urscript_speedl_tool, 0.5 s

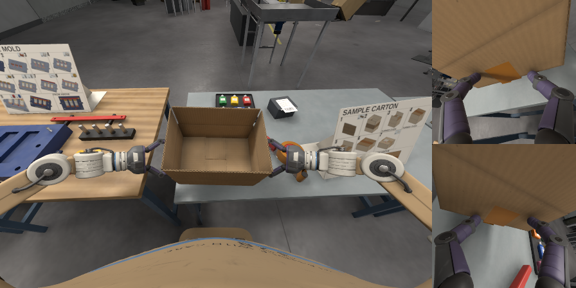R 153 447 288, -86 38 34, 0 -66 75, 79, tips 0 -48 146, 0 48 147. L -154 446 288, 86 38 35, 2 66 -75, 80, tips 0 48 146, 0 -48 147. Base. Head 0 52. Camera 589, 0 79 61, 100 0 0

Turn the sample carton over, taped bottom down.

speedl(in_tool([-0.068, -0.029, 0.039, 0.50, -0.23, 0.74]), a=5) # right
rq_move(123) # right
set_thumb([0.000, 0.000, 0.000]) # right
set_index([0.000, 0.003, 0.001]) # right
speedl(in_tool([-0.065, 0.031, 0.045, -0.50, -0.23, -0.76]), a=5) # left
rq_move(91) # left
set_thumb([0.000, 0.000, 0.000]) # left
set_index([0.000, -0.002, -0.001]) # left
set_base([0.000, 0.000, 0.000])
set_head([0.00, 0.00])
